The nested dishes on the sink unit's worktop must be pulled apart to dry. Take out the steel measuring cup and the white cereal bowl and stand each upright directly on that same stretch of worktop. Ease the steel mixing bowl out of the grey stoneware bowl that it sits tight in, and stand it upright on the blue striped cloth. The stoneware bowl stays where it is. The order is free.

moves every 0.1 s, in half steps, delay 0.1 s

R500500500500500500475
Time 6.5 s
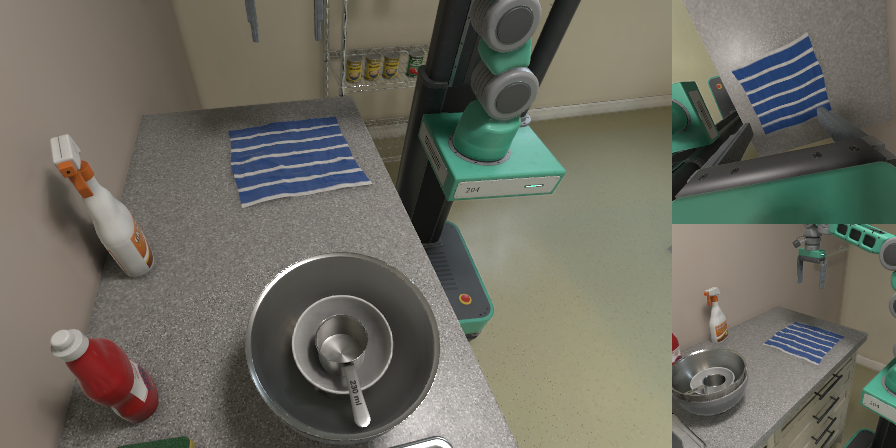C549 R476571438500600500401500488110e566524445

R503502488
R507506468
R513510441499498503500
R517516417499496503500
R523518401499494503500
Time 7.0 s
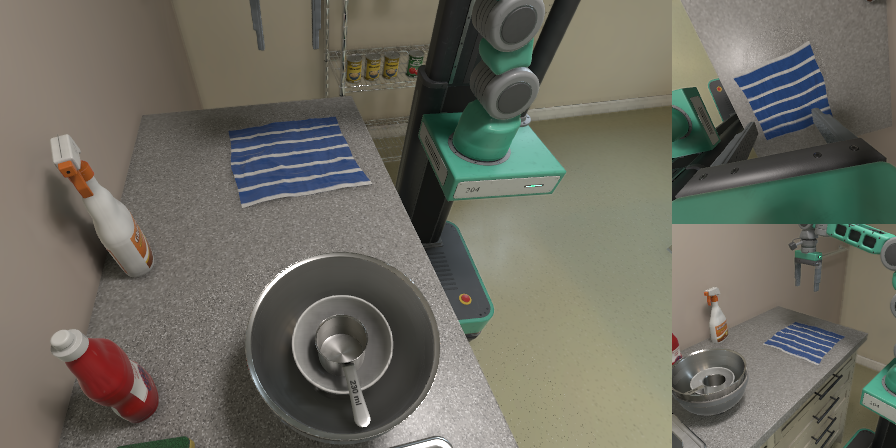C549 R478573429499600500401499487089e568524443

R523518397499494503500
R522518395497496503500
R522520395497496503500
R523520392497496503500
R523516392497496503500
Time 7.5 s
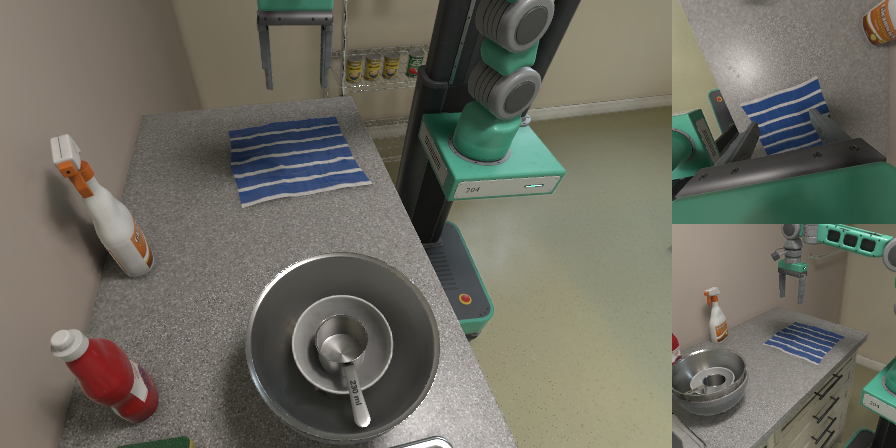C549 R484578401496600498402496483085e572523437

R523516392497496503500
R521518393
R522518395496498502500
R521518393495498503500
R522518395
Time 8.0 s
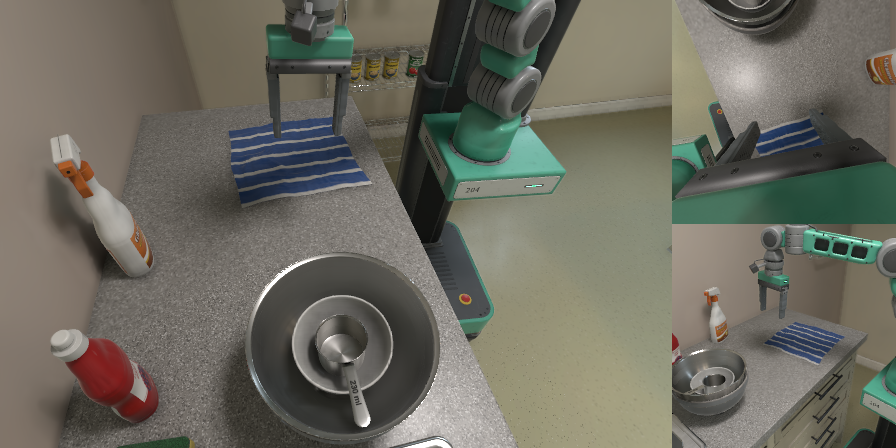C549 R490583372494600496402493480085e570525428

R522518395495500503500
R522520395
R523518397495502503500
R521520393494502501500
R521518393494504501500
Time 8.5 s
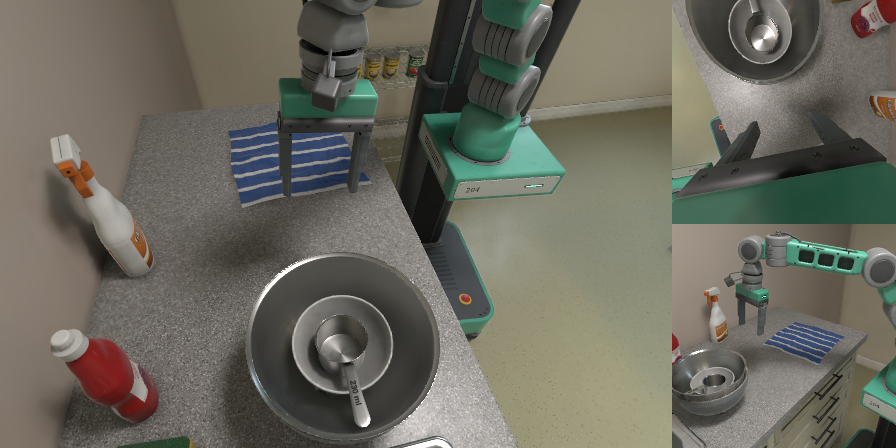C549 R496589344492599493402491481085e567531416

R521522393494504501500
R523524397495502503500
R521530398491500504500
R520534396489498505500
R519536408489496505500
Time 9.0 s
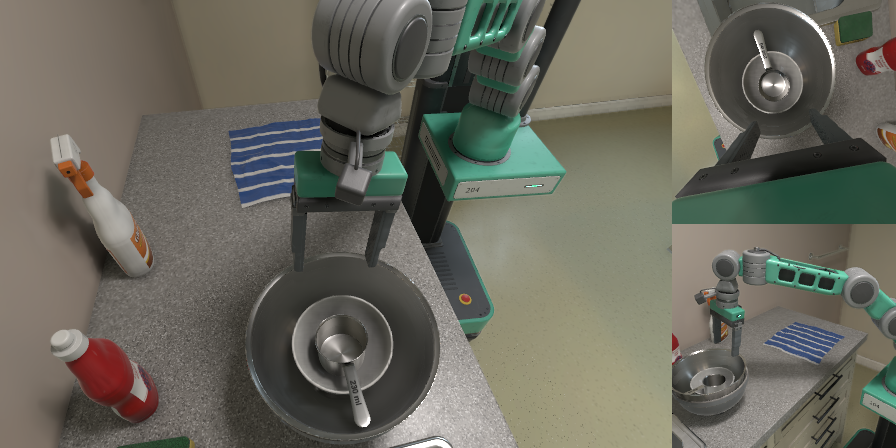C549 R502595316491599488402489484085e562544400

R514534425490494507500
R507522453492494506500
R503510479
hold
hold
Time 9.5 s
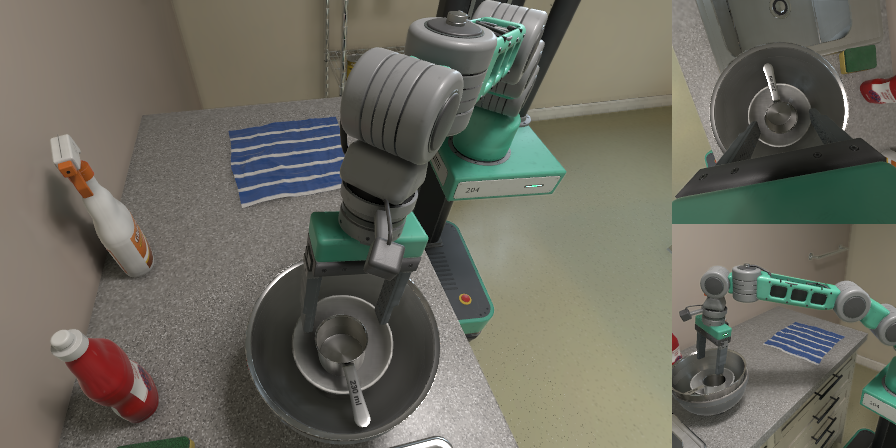C549 R505602302488598482403484481085e563553392

hold
hold
R499522503503500497500
R500542504506498495500
R499558507510498493500
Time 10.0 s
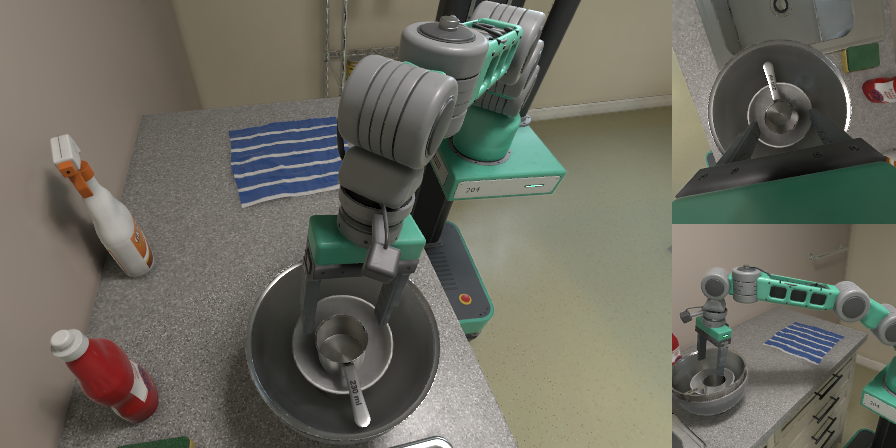C549 R505605303489598483403486480085e562553392

R501558506511498495500
R500550504509498496500
R501540502
R498534501504500498500
R497528499
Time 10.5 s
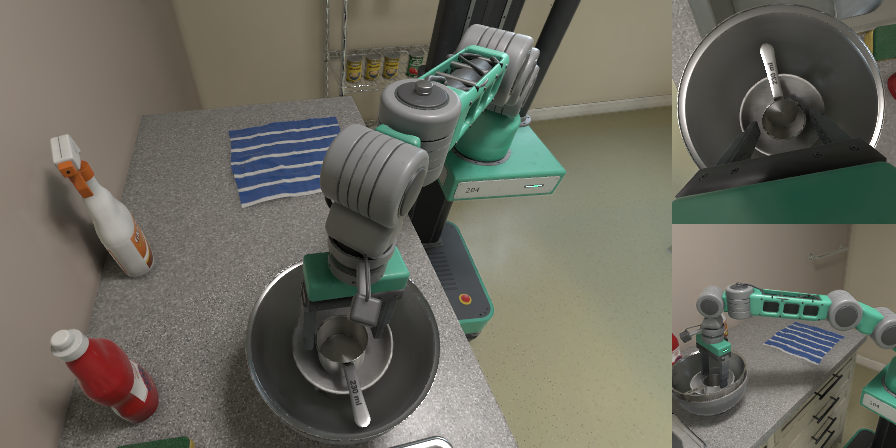C549 R504618304493599490403491478085e560560389

R498520496
hold
hold
R500500500500500500474
hold
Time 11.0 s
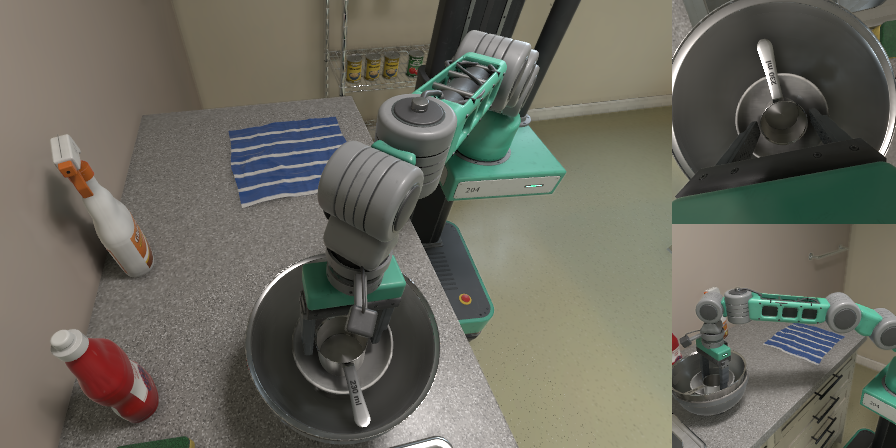C549 R504621304493599491403492478085e559562388

hold
hold
hold
hold
R500496500
R500482500498500501500
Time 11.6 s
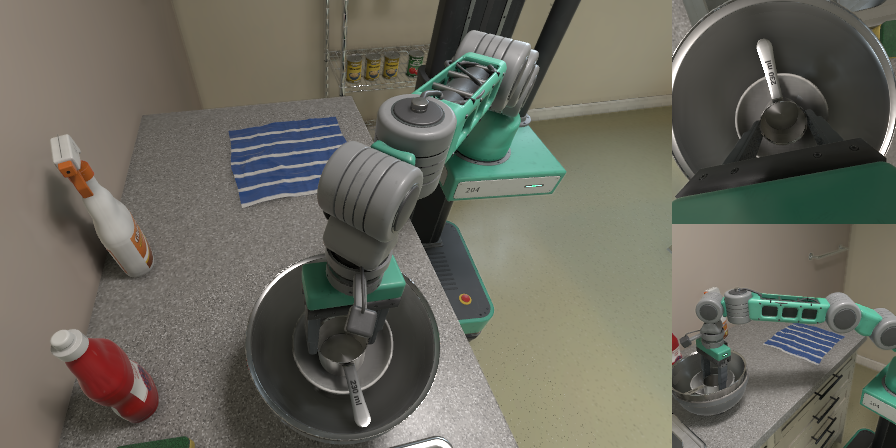C549 R504621304493599491403492478072e559562388

R498466501495500503500
R497450503493500503500
R495440504491502504500
R495444503494502505500
R496456502495500504500
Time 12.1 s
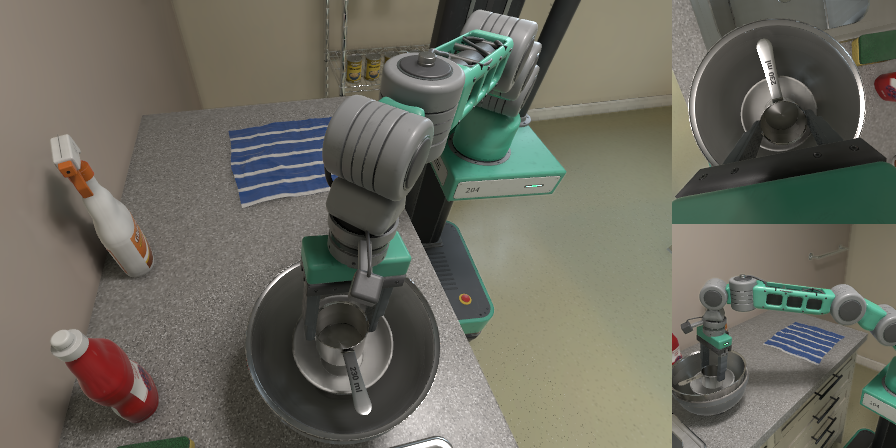C549 R503608304490598485403487479072e561554392

R498478501496500502500
hold
R500498500
hold
R498496501
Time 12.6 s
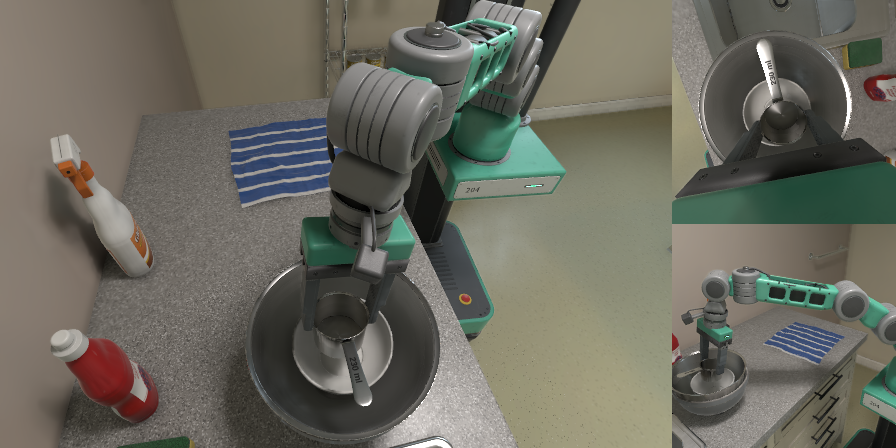C549 R503605304489598483403486480072e561553393

R493472510498502501500
R485448520495504504500
R472430539494508505500
R460426556495512504500
R447444571498514501500
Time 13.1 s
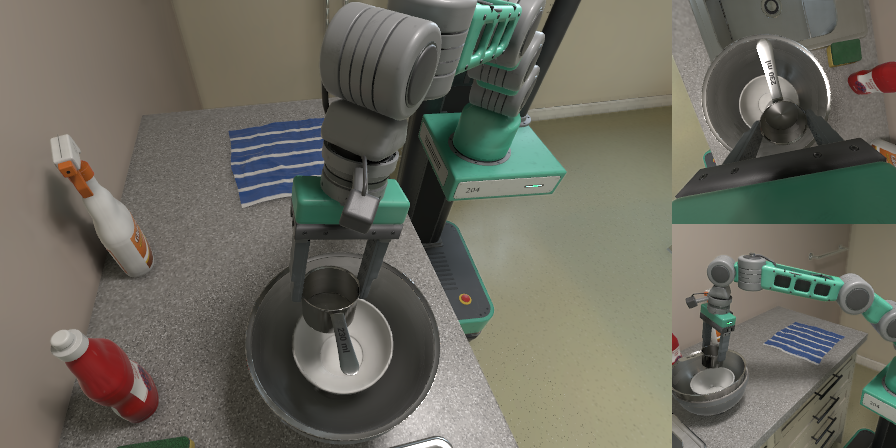C549 R499594310486597480403482484072e561548396

R439468583500516500500
R437486588502518499500
R438494590504520498500
R436506591505520496500
R438516590505520496500
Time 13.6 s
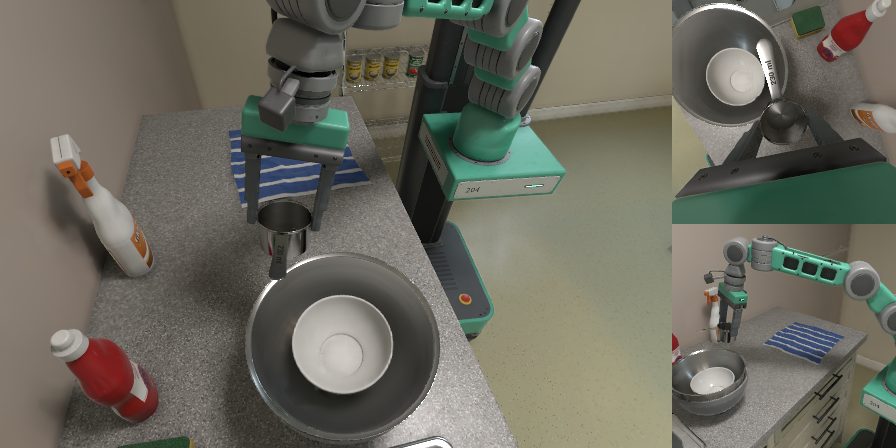C549 R483588333484597484401483500072e559541407

R446538578505516496500
R456566562506514495500
R473592541506510495500
R486604522505504496500
R496608511505502496500
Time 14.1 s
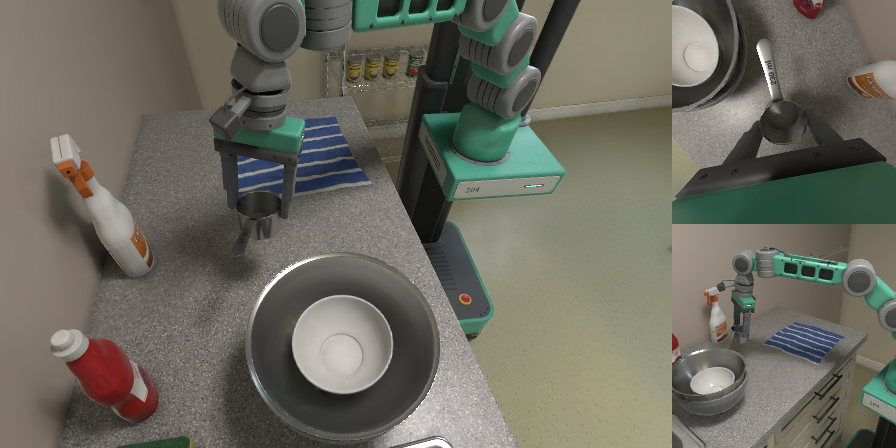C549 R471604350487599490401488512072e554541413

R496604506504502494500
R498588505
R500568504501500497500
R501544502502500499500
R501532497
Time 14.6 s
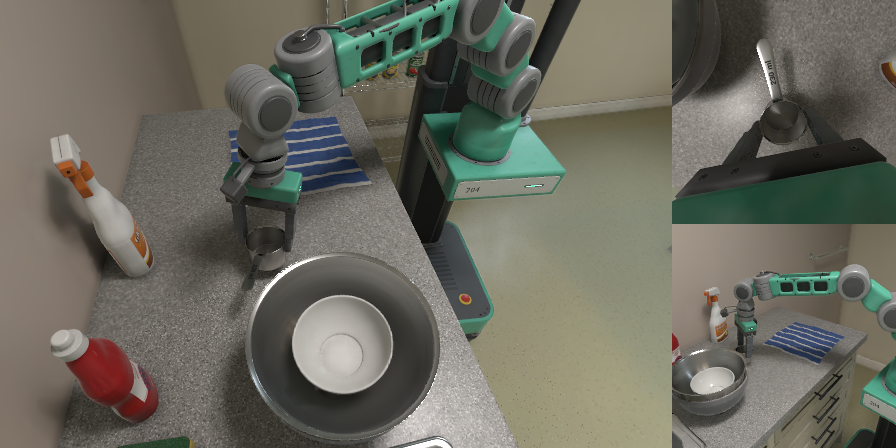C549 R470628351491599493401492513072e550546412

R500520491500498500500
R500516487
R499510489
hold
hold
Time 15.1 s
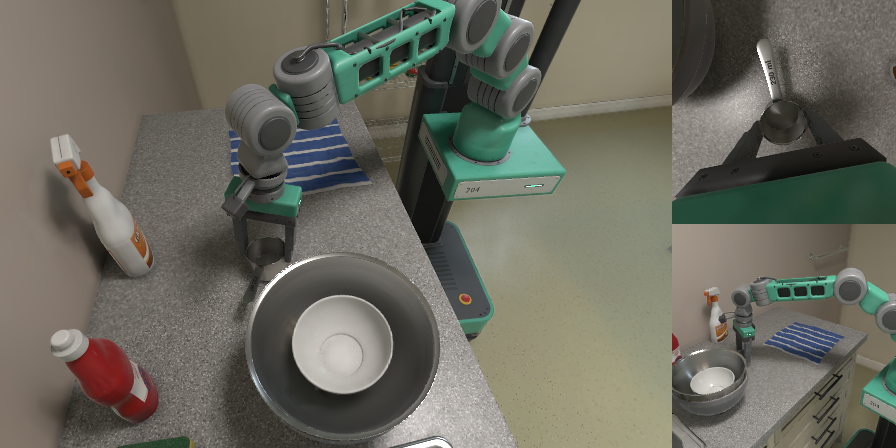C549 R470631349491599494401492512072e549548410

hold
R500506500500500500511
hold
hold
R500504500
hold
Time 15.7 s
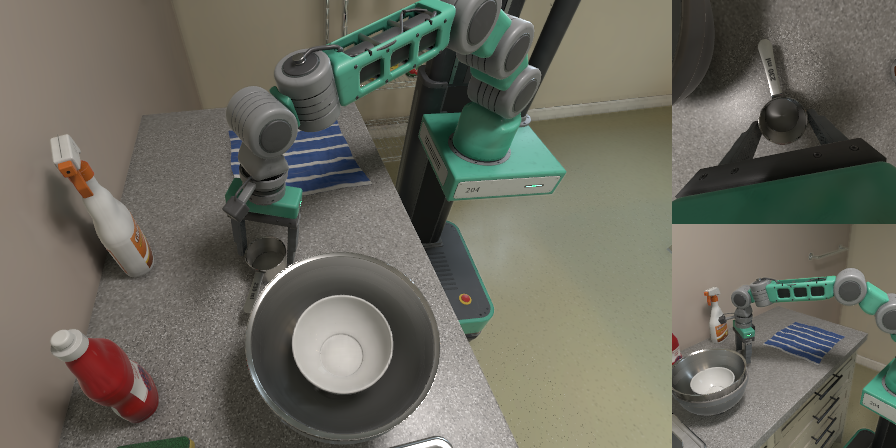C549 R470632349491599494401492512083e549549409

hold
hold
hold
R500472500
R502442499500498500460
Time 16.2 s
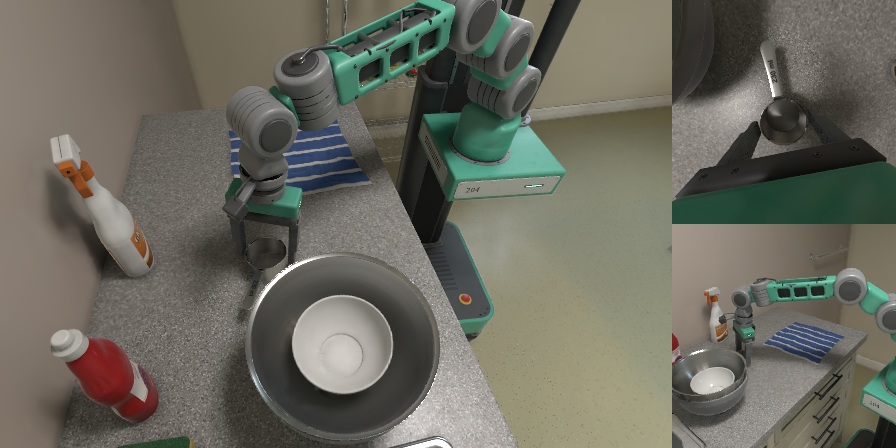C549 R470632349491599494401492512083e549548410

R504416498500488500460
R506406495501478502460
R508406494503472501500
R514410491503466503500
R520424486503464503460
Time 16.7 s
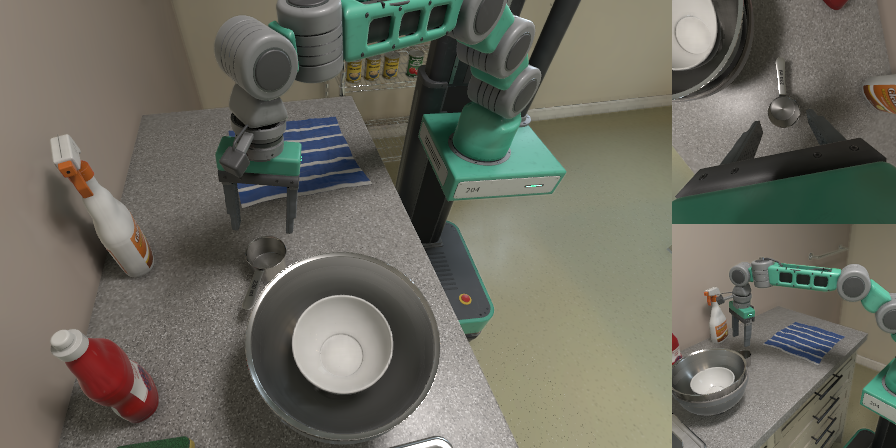C549 R472606348491599493401490491067e551545410

R528438480503464501460
R536454472503464501461
R545472468503464501500
R556484463502464504500
R562494458502464504500
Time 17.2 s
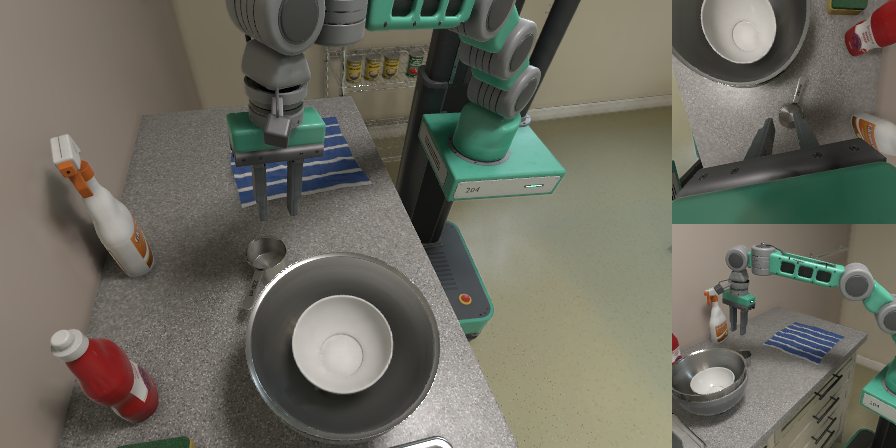C549 R481596341491599492409489461029e554543409

R565500455503464501500
R564504453503464501500
R565504455501464502500
R568502456501464502500
R567506454501464502500
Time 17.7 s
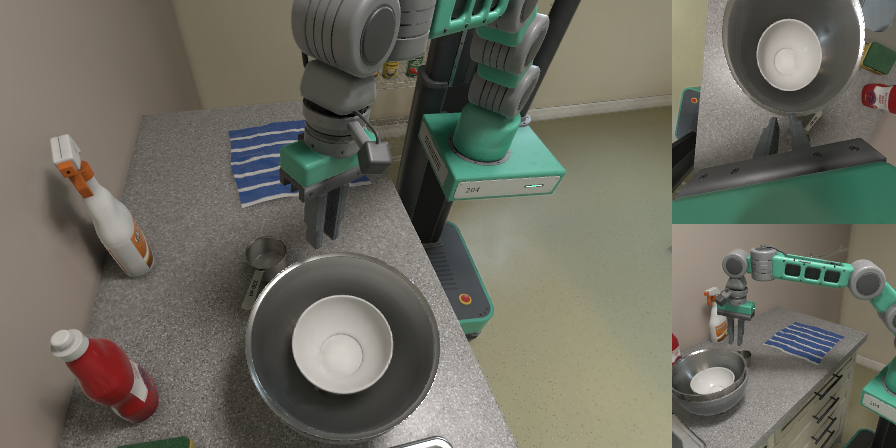C549 R499596329492599491427488433019e563539407

R568512451501464502500
R562520458501472502500
R548524467500482500500
R528516480
R512508492
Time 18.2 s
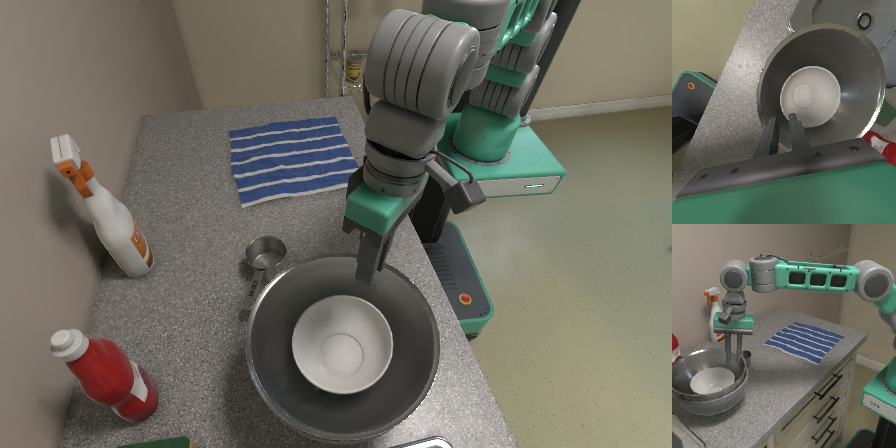C549 R514600318493599490446488417019e569538404

hold
hold
R498500501500498500500
hold
hold
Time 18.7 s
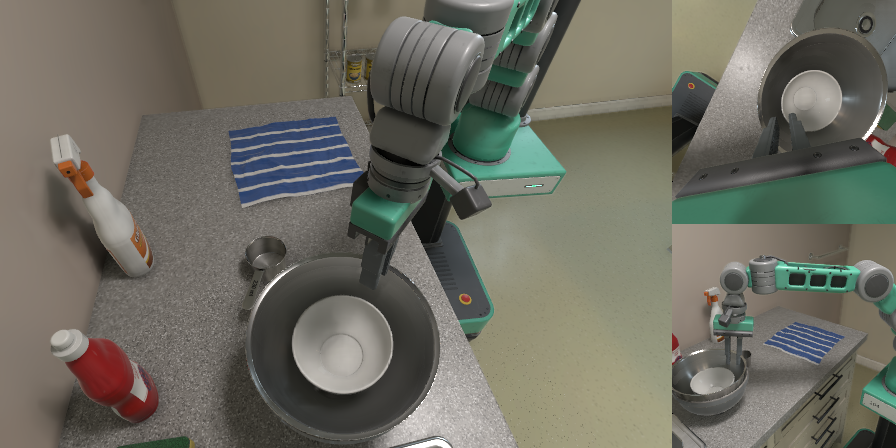C549 R515601318493599489447488416019e569538403

R498520496
R497540495
R497556493
R497560493
R497554495498500501500
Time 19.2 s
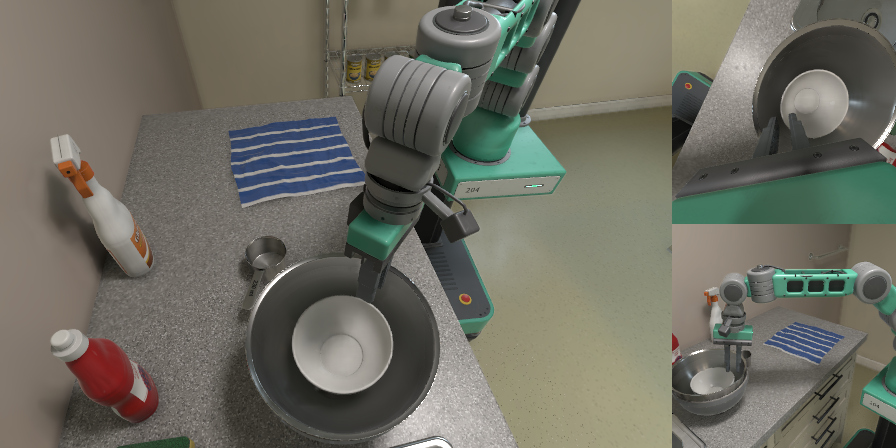C549 R514610317494599490447488416019e569539403

R497542495
R497530497
R497528497
R499518498
hold
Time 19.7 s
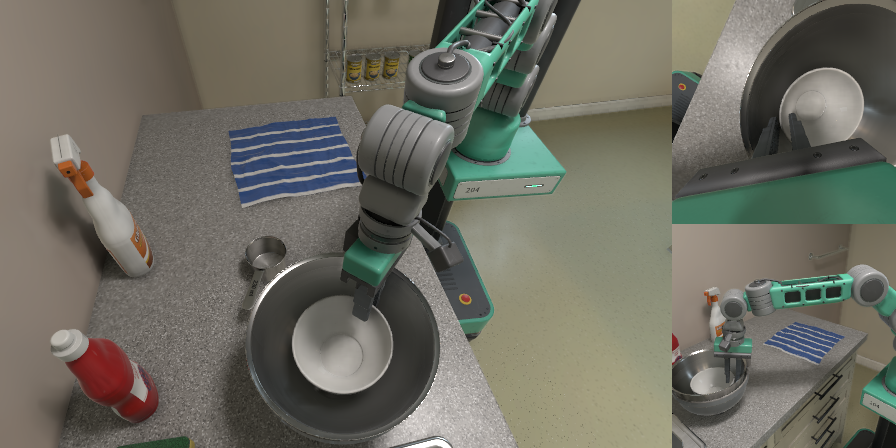C549 R513620316493599489447487416019e568541401

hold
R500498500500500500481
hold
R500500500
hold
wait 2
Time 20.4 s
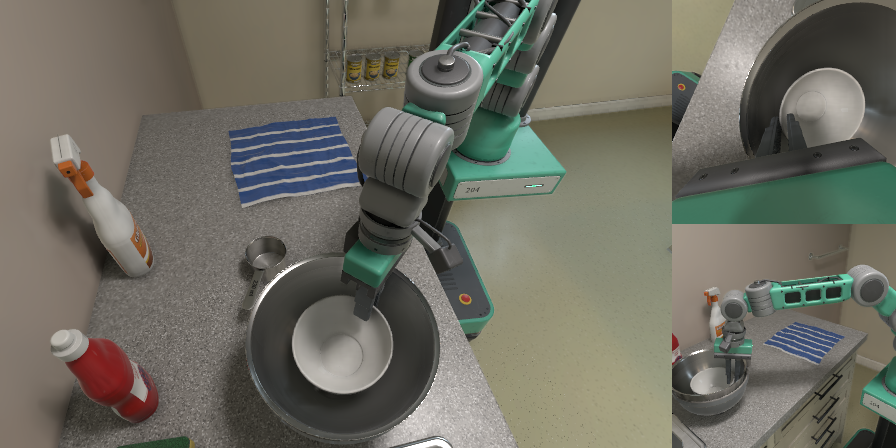C549 R513620316493599489447487416009e568541401

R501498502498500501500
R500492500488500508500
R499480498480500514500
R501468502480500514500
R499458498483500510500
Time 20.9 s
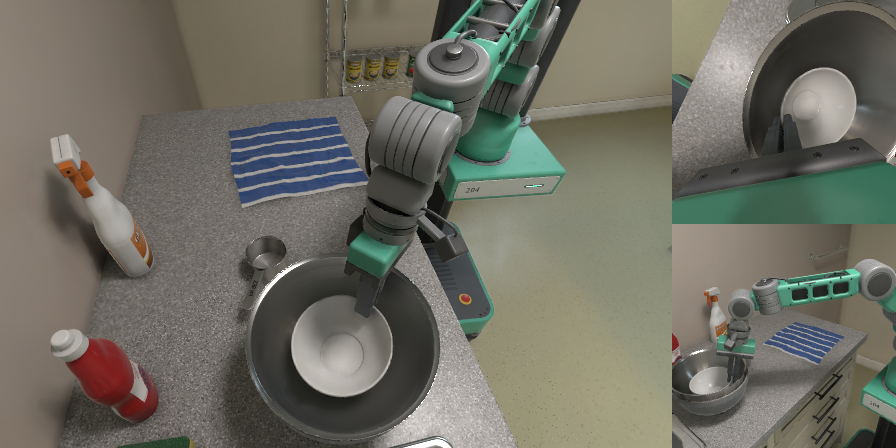C549 R513618316488597480448477418004e571536406

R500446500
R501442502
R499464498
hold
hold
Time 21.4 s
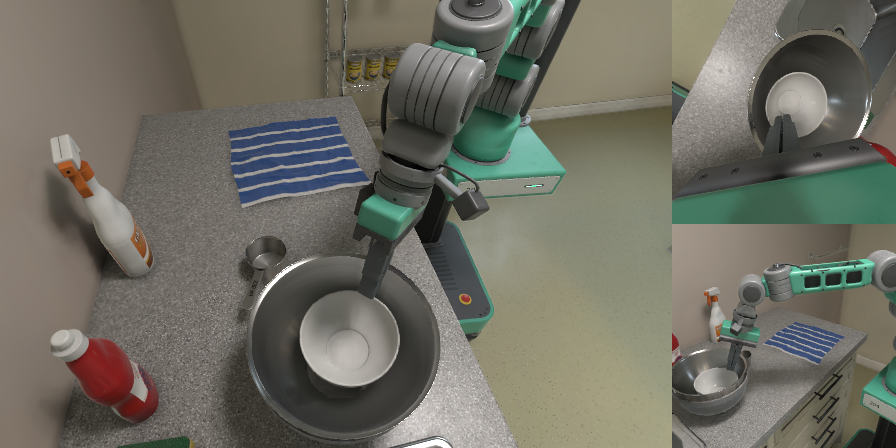C549 R513606316483595473449468420000e575532412

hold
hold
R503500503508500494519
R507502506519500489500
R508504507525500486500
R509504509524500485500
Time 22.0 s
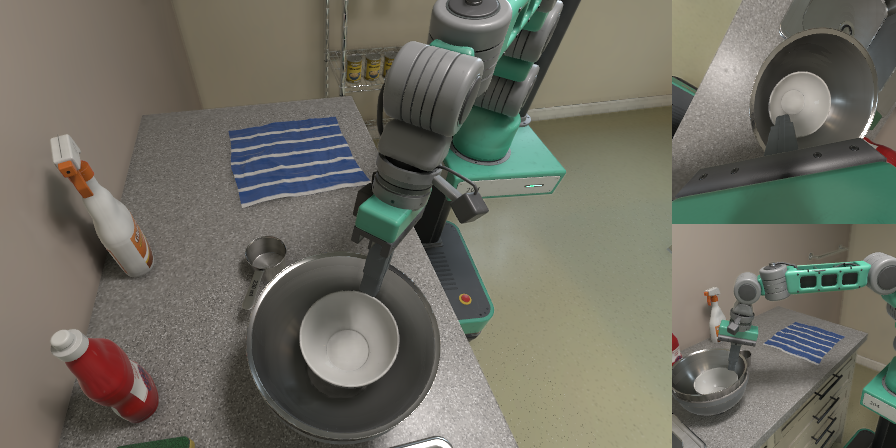C549 R514606316488598482448478418000e571536406

R509500509524500485500
R505502506522500485500
R503502503514500491500
hold
hold
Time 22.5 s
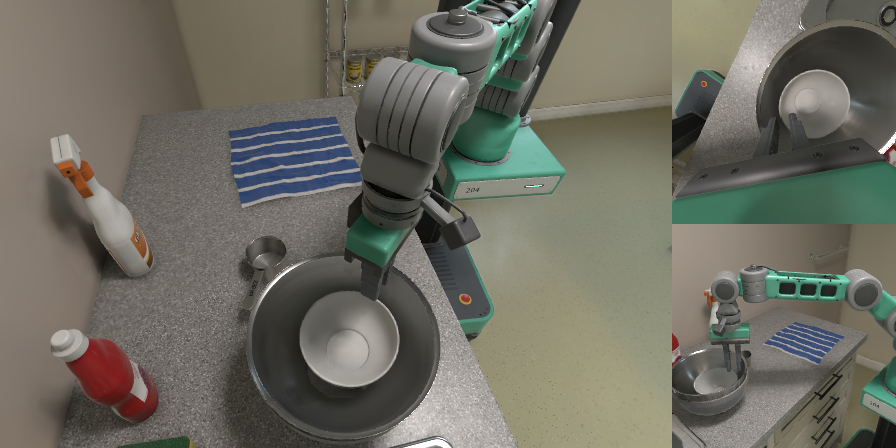C549 R516607318499600498446498416019e566545398

hold
R500502500
hold
hold
R500522500
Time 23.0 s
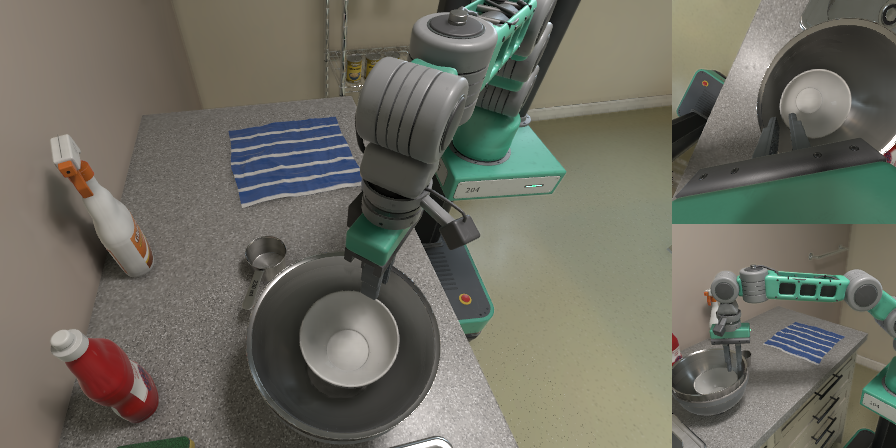C549 R516607318499600498446498416019e566545398

R500544500
R500550500
R499542498
R495534494
R492528488
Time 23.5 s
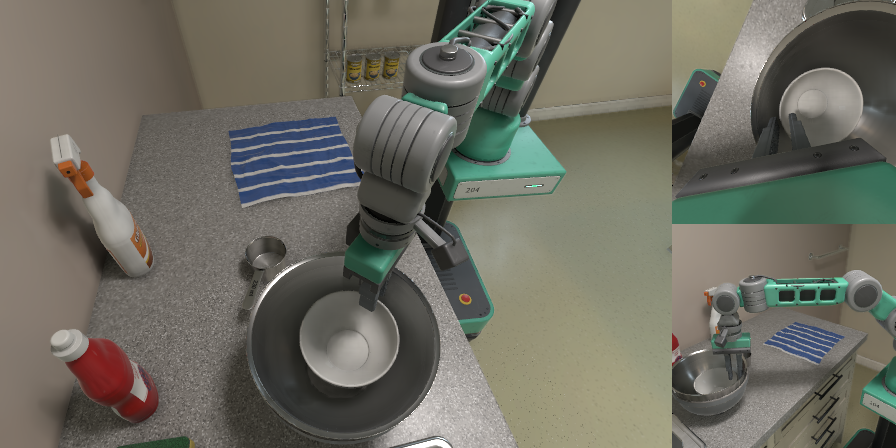C549 R516616318499600498446498416019e566545398

R493518490
hold
R500500500
R500500500500500500481
hold
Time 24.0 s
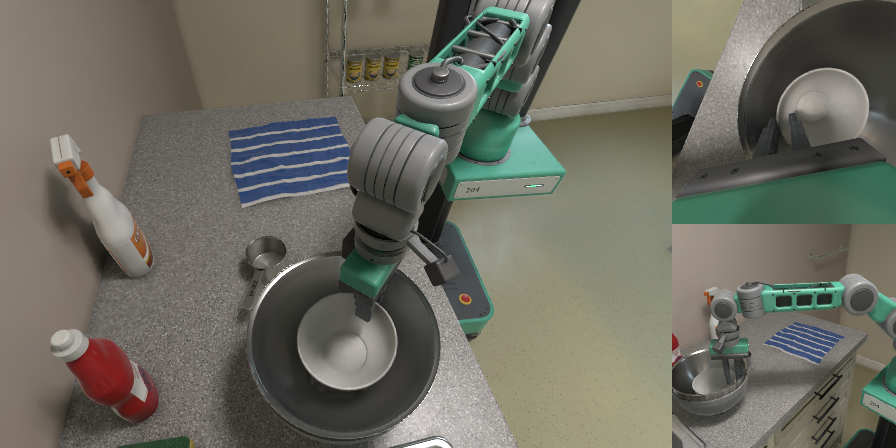C549 R514620316499600498446498416019e565548396

hold
hold
hold
hold
hold
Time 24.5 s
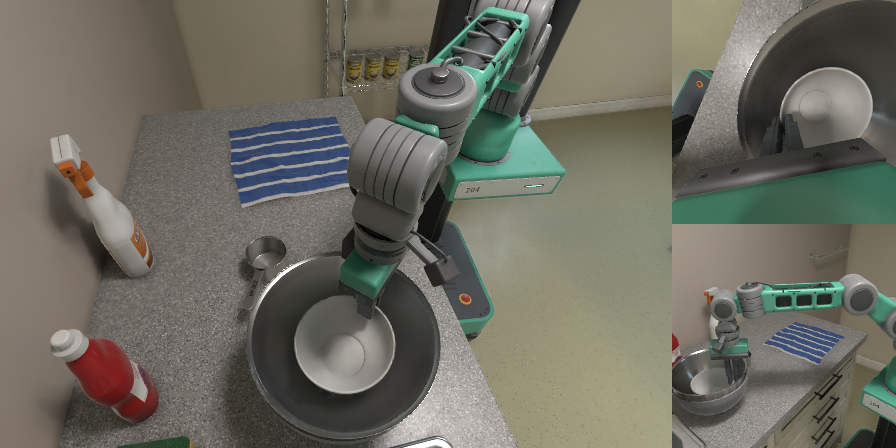C549 R514620316499600498446498416007e565548396

hold
R503502501500498500500
R502494499492498506500
R500484500481500511500
R500476500476500515500
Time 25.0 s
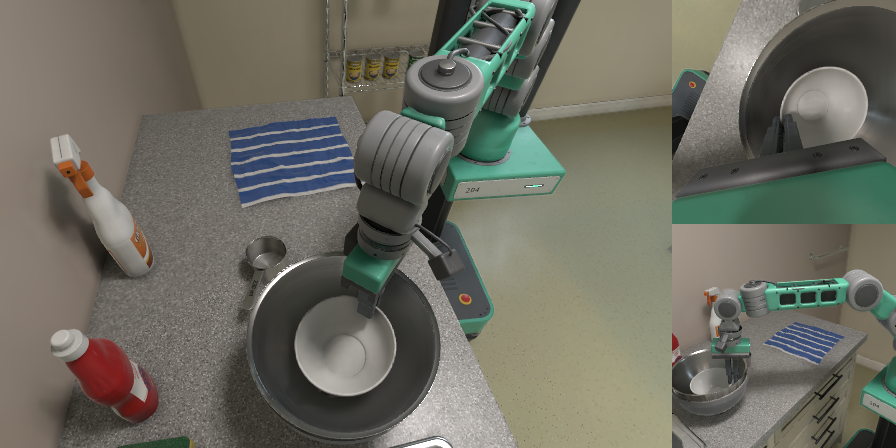C549 R514618316495600492447491416006e566545398

R500476500474500516500
R500472500477500513500
R498462501483500510500
R498454501
R502454499
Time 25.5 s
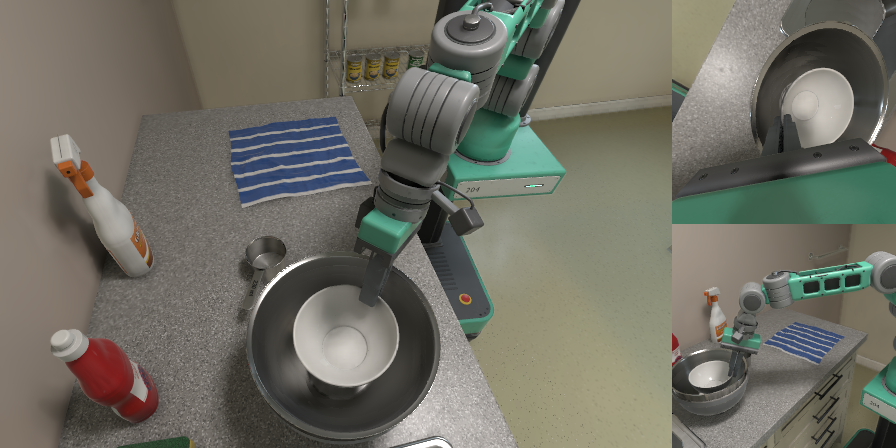C549 R514611316483595473450469420003e574533411

R499468498498500501500
R500488500
hold
hold
R500472504
R501444513498502501500
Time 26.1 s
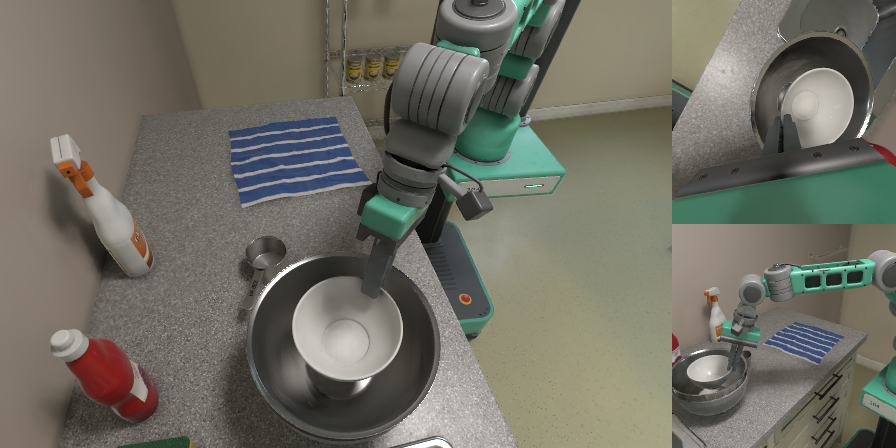C549 R514606316483595473450469420003e575531413

R504420529
R509416549498504501500
R513430571498506501500
R516454592498508501500
R519480604500508500500
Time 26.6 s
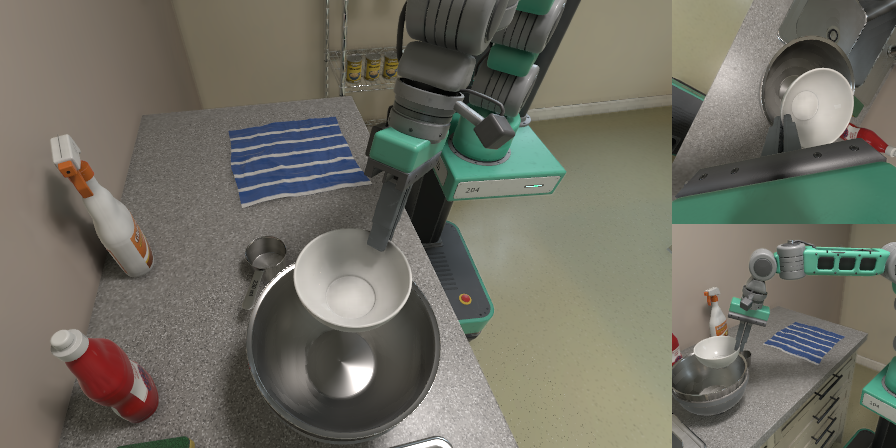C549 R516588326482595473447467422003e580526422

R519492608502510499500
R519498608503512501500
R519504608501512502500
R518518602500512500500
R515538590500512500500
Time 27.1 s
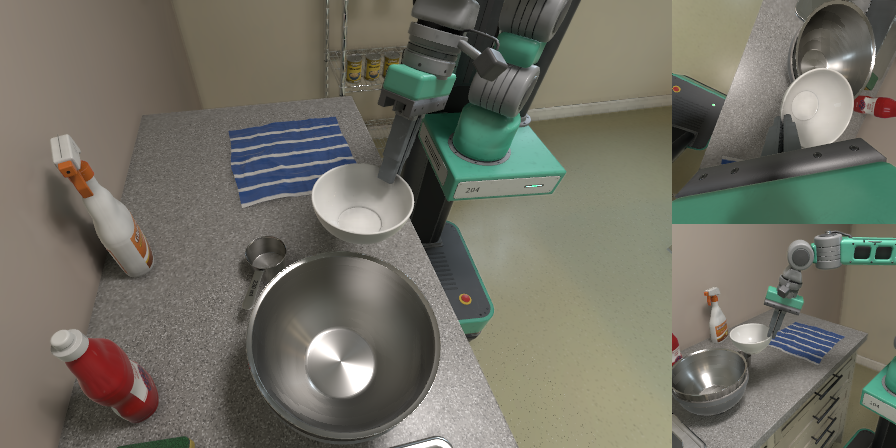C549 R521586354479594475440467427003e594520444

R510568564502508499500
R505592535502504499500
R502606514
R502606504
R503598501
